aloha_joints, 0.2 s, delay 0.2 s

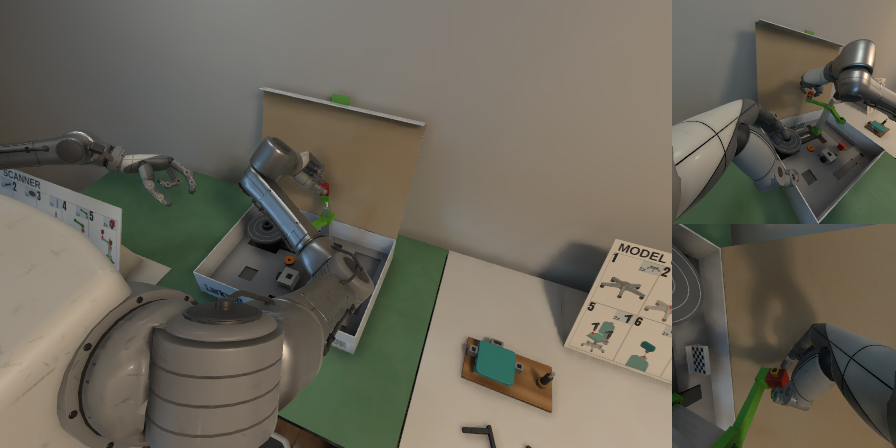R joints 47 9 -50 84 -4 -88 12, 724 -39 1035, 28 -60 -75, 86 51 -9, 18, tips 15 27 134, 16 75 136, 7 47 74, -11 43 70. L joints 11 78 -27 127 97 -31 30, 497 260 1077, -20 -70 -68, -96 28 0, 50, tips 13 -18 134, 25 -84 135, 7 -84 135, -11 -43 72. Torso joints 874. Base. Camera 19 -368 1678, 65 26 -72, 39 -92 2
[0.196, 1.362, -0.472, 2.211, 1.688, -0.539, 0.516, 0.48, 0.013, -0.018, 0.134, 0.025, -0.084, 0.135, 0.007, -0.084, 0.135, -0.011, -0.043, 0.072, 0.819, 0.166, -0.868, 1.461, -0.078, -1.531, 0.209, 0.17, 0.015, 0.027, 0.134, 0.016, 0.075, 0.136, 0.007, 0.047, 0.074, -0.011, 0.043, 0.070, 0.874, 0.000, 0.000, 0.000]

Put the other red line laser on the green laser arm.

[0.198, 1.361, -0.474, 2.212, 1.684, -0.539, 0.520, 0.48, 0.013, -0.018, 0.134, 0.026, -0.084, 0.135, 0.007, -0.084, 0.135, -0.011, -0.044, 0.072, 0.839, 0.214, -0.837, 1.528, 0.015, -1.564, 0.171, 0.17, 0.015, 0.026, 0.134, 0.016, 0.075, 0.136, 0.007, 0.047, 0.077, -0.011, 0.043, 0.071, 0.874, 0.000, 0.000, 0.000]
